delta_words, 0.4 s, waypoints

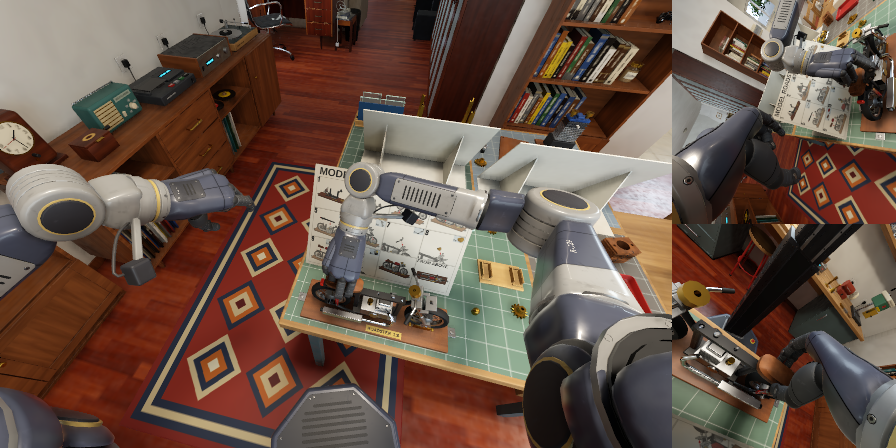R 24 550 265, -12 99 3, -22 0 -97, 32, tips 15 23 124, 24 70 125, 7 70 125, -10 42 56, -22 42 51. L -194 386 318, 2 92 39, -86 21 -46, 38, tips 15 -11 124, 15 -83 125, 6 -44 74, -10 -40 66, -22 -39 59. Base. Head -5 52. Camera 709, 1 79 62, 100 -1 0

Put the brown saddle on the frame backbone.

R down 6 close 14t503530490i499485496m499485495r500500500l501500500 L up 1 tipaway 0 open 1t500500500i500500500m500500500r500500500l500500500 B500500500
